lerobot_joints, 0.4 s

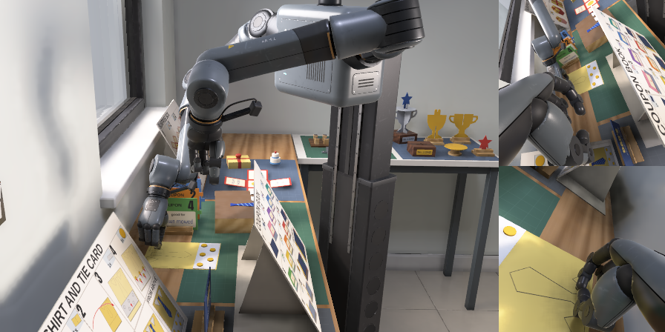R joints 28 49 -76 87 25 -20 33, 504 -152 26, 0 -1 -100, 75 66 -1, 0, tips 17 39 107, 24 50 109, 6 44 69, -13 41 61. L joints 85 69 -90 99 124 -67 -76, 541 205 333, 7 19 -98, 37 91 21, 10, tips 17 -28 107, 26 -65 109, 6 -44 74, -13 -40 67. Torso joints 830. Base. Camera 1070 1074 717, -55 -77 -32, -82 58 1
{"right_j1.pos": 28.0, "right_j2.pos": 48.9, "right_j3.pos": -75.6, "right_j4.pos": 87.5, "right_j5.pos": 24.8, "right_j6.pos": -19.8, "right_j7.pos": 32.8, "right_grip.pos": 0, "right_thumb_x.pos": 17.2, "right_thumb_y.pos": 39.2, "right_thumb_z.pos": 107.3, "right_index_x.pos": 24.2, "right_index_y.pos": 50.3, "right_index_z.pos": 108.9, "right_middle_x.pos": 5.6, "right_middle_y.pos": 44.1, "right_middle_z.pos": 69.2, "right_ring_x.pos": -13.3, "right_ring_y.pos": 41.3, "right_ring_z.pos": 61.4, "left_j1.pos": 85.0, "left_j2.pos": 69.4, "left_j3.pos": -89.7, "left_j4.pos": 98.9, "left_j5.pos": 123.8, "left_j6.pos": -66.6, "left_j7.pos": -75.7, "left_grip.pos": 11, "left_thumb_x.pos": 16.9, "left_thumb_y.pos": -27.8, "left_thumb_z.pos": 107.2, "left_index_x.pos": 25.6, "left_index_y.pos": -65.3, "left_index_z.pos": 109.1, "left_middle_x.pos": 5.6, "left_middle_y.pos": -43.7, "left_middle_z.pos": 74.4, "left_ring_x.pos": -13.1, "left_ring_y.pos": -40.2, "left_ring_z.pos": 66.9, "t1.pos": 830.0, "forward.pos": 0.0, "left.pos": 0.0, "turn_left.pos": 0.0}

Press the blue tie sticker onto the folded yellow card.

{"right_j1.pos": 25.6, "right_j2.pos": 55.4, "right_j3.pos": -77.7, "right_j4.pos": 108.4, "right_j5.pos": 18.8, "right_j6.pos": -40.3, "right_j7.pos": 37.2, "right_grip.pos": 10, "right_thumb_x.pos": 17.1, "right_thumb_y.pos": 28.0, "right_thumb_z.pos": 108.6, "right_index_x.pos": 26.2, "right_index_y.pos": 64.5, "right_index_z.pos": 108.8, "right_middle_x.pos": 5.6, "right_middle_y.pos": 44.1, "right_middle_z.pos": 74.8, "right_ring_x.pos": -13.3, "right_ring_y.pos": 40.3, "right_ring_z.pos": 66.5, "left_j1.pos": 85.0, "left_j2.pos": 69.3, "left_j3.pos": -89.7, "left_j4.pos": 98.8, "left_j5.pos": 123.8, "left_j6.pos": -66.6, "left_j7.pos": -75.7, "left_grip.pos": 11, "left_thumb_x.pos": 17.7, "left_thumb_y.pos": -27.4, "left_thumb_z.pos": 106.9, "left_index_x.pos": 25.8, "left_index_y.pos": -65.6, "left_index_z.pos": 109.5, "left_middle_x.pos": 5.6, "left_middle_y.pos": -43.8, "left_middle_z.pos": 74.3, "left_ring_x.pos": -13.1, "left_ring_y.pos": -40.2, "left_ring_z.pos": 67.0, "t1.pos": 830.0, "forward.pos": 0.0, "left.pos": -0.1, "turn_left.pos": 0.0}
